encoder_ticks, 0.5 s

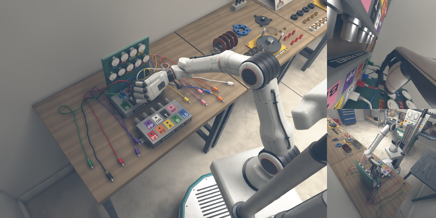R joints -20 33 101 -66 -85 -4, 585 461 120, 49 81 -32, -85 53 5, 1, tips 25 49 155, 27 79 157, 10 64 90, -14 61 80, -31 59 73. Torso joints 462. Base. Camera -175 574 1059, 54 -21 -82, -30 -95 5
1822,2423,3199,1301,1079,1998,1,25,49,155,27,79,157,10,64,90,-14,61,80,-31,59,73,462,0,0,2048

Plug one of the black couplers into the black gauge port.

1826,2452,3215,1336,1064,1924,0,26,62,150,29,66,150,10,64,90,-15,61,80,-31,59,73,462,0,0,2048
